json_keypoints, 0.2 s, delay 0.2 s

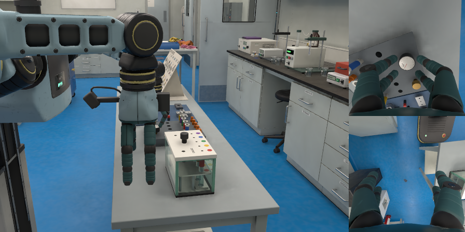R 349 -383 279, 0 0 -100, 0 100 0, 112, tips 19 -66 131, 19 66 131, -19 66 131, -19 -66 131. L 379 356 84, 0 0 -100, -97 25 0, 38, tips 18 27 131, 19 -27 131, -19 -27 131, -19 27 131. Base. Camera 375 -918 540, 6 95 -32, 100 -7 0
{"right": {"points": [349.5, -382.8, 399.0, 349.3, -448.5, 278.9, 349.4, -316.8, 279.0], "thumb": [18.6, -65.8, 131.2], "index": [18.6, 65.7, 131.2], "middle": [-18.6, 65.7, 131.2], "ring": [-18.6, -65.7, 131.2]}, "left": {"points": [379.4, 355.8, 204.4, 351.3, 363.1, 84.4, 406.9, 348.7, 84.3], "thumb": [18.4, 27.0, 131.2], "index": [18.6, -26.7, 130.9], "middle": [-18.6, -26.9, 131.1], "ring": [-18.6, 26.6, 131.2]}, "base": [0.0, 0.0, 0.000]}

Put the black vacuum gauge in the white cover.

{"right": {"points": [349.3, -382.6, 399.0, 349.2, -448.4, 279.0, 349.2, -316.7, 279.1]}, "left": {"points": [379.2, 355.3, 184.2, 350.8, 362.7, 64.3, 407.2, 348.1, 64.2], "thumb": [18.4, 27.2, 131.2], "index": [18.6, -27.5, 131.6], "middle": [-18.6, -27.6, 131.1], "ring": [-18.6, 26.8, 131.2]}}
